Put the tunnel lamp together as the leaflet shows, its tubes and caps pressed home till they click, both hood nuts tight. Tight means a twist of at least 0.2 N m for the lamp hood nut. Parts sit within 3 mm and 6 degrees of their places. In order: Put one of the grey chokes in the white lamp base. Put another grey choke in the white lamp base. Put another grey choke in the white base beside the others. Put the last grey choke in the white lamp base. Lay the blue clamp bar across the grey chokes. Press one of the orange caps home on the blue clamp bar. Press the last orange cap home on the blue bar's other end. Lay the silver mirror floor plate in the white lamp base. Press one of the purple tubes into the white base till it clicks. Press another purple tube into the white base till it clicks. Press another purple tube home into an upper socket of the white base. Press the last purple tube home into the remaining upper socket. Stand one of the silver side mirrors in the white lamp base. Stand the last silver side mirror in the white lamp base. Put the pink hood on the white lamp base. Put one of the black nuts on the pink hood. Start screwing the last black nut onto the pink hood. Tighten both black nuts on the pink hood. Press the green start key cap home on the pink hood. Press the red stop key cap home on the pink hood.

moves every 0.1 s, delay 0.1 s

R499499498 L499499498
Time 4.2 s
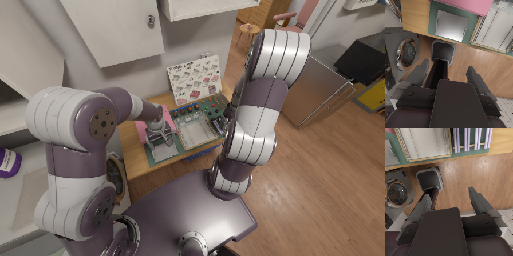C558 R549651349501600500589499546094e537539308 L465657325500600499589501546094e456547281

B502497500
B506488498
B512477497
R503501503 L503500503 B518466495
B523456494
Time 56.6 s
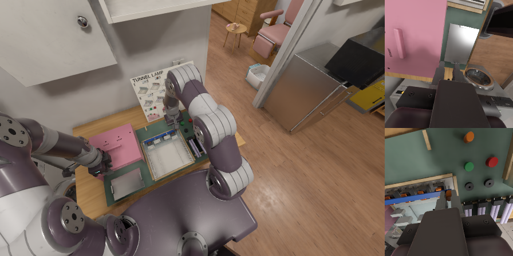C558 R476688368501600500589499546015e495573335 L407667295500600499545499411023e425547269

R501498499500500500510
R501498499500500500509
hold
hold
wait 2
R500490499
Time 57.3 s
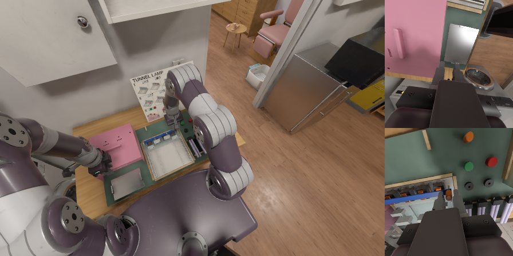C558 R476687368501600500589499546024e495573335 L407667295500600499545499411023e425547269

R501482501500500500507
R501481508
R502487517
R503497530
R504507540
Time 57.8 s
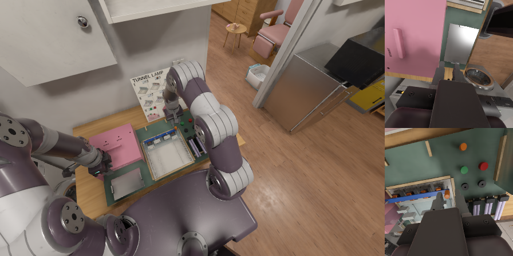C558 R476680374501600500589499546031e497570335 L407667295500600499545499411023e424547269

R504515543
R504520542
R503519537
R503516530
R502512519502500500500
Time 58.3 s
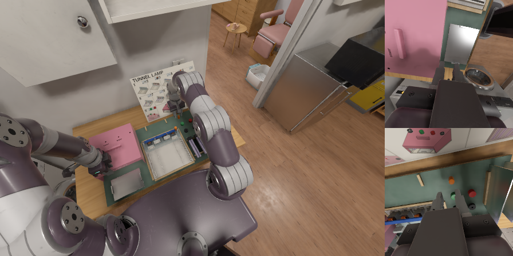C558 R478689395501600499589500545031e498587345 L407667295500600499545499411023e425547268

R502508509
R501504503
R500501500
hold
hold
hold
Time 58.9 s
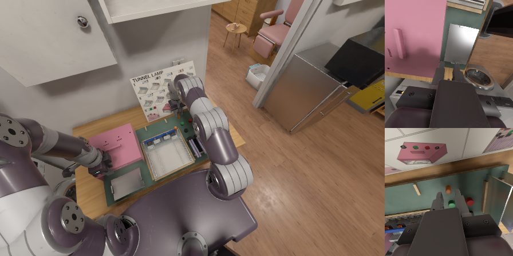C558 R478692399501600500589499545031e499593348 L407667295500600499545499411023e425547268

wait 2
R500504499
R500510499
R500513500500500501500
R500512500
R500510499
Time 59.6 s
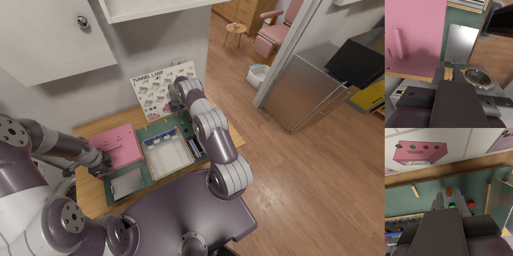C558 R478696400501600500589499545031e499597349 L407667295500600499545499411023e425547269

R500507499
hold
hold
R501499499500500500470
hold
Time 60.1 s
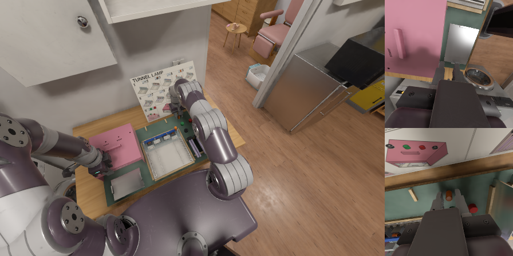C558 R478699400500600500589499545031e499599349 L407667295500600499545499411023e425547268

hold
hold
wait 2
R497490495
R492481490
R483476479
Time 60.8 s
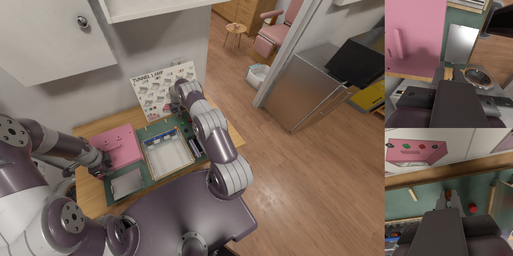C558 R478698399500600500589500545015e498598349 L407667295500600499545499411023e424547268

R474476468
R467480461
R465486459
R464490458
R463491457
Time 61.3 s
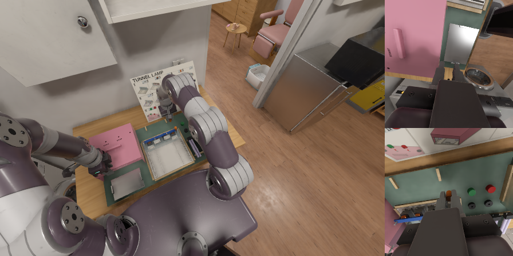C558 R465688386500600501589499545015e490584339 L407667295500600499545499411023e425547269

R463492457
R463492456499500500500
R464493456
R464493458
R467493461
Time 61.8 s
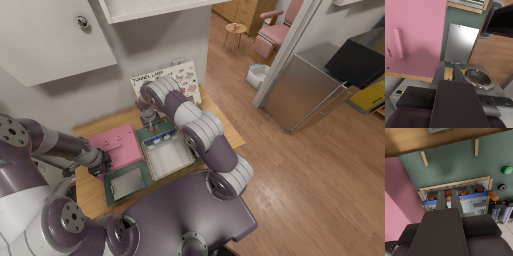C558 R444684361501600501589499545015e478578326 L407667295500600499545499411023e425547269

R471495465
R480498475
R489501486
R496501494
hold
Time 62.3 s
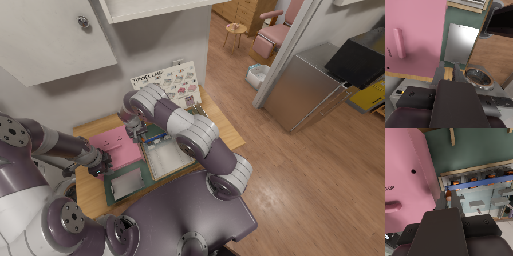C558 R431682346501600500589499545015e472578317 L407667295500600499545499411023e425547269

hold
hold
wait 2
R502499500
R502499501
hold
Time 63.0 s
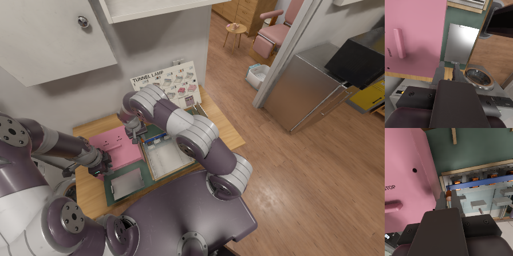C558 R431683346500600500589500545015e471578317 L407667295500600499545499411023e425547269

hold
R501499499
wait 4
R501502500
R500504500
R500506500
R501506500
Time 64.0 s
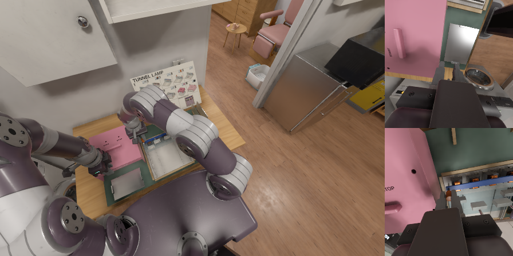C558 R430684346500600500589500545015e471579317 L407667295500600499545499411023e425547269

hold
hold
R501499499
hold
R501500499
R501502500
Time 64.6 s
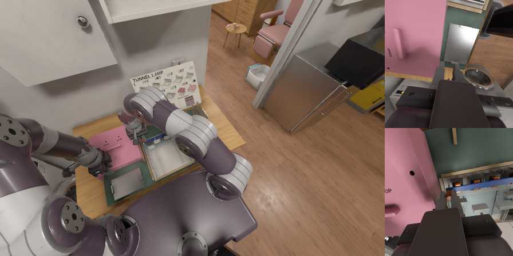C558 R430685346500600500589500545015e471580318 L407667295500600499545499411023e425547269

R502504500
R501504500
R501505499
R501505499
R502507499
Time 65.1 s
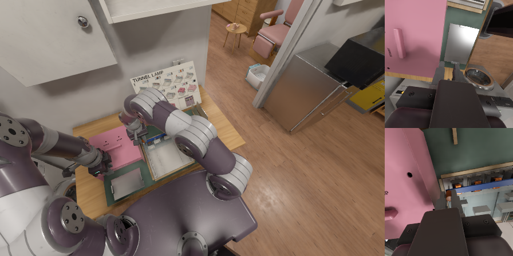C558 R430687346500600500589500545015e470581318 L407667295500600499545499411023e425547269

R502509499
R502512499
R502514499
R500500500
R501500500
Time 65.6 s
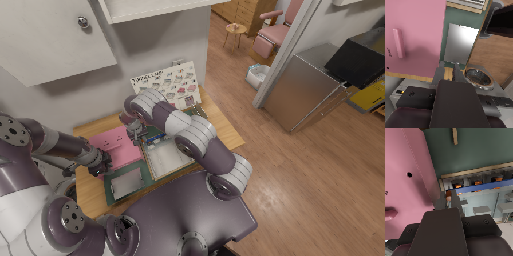C558 R429688347500600501589500545015e469582319 L407667296500600499545499411023e424547270

hold
hold
hold
hold
R501499499
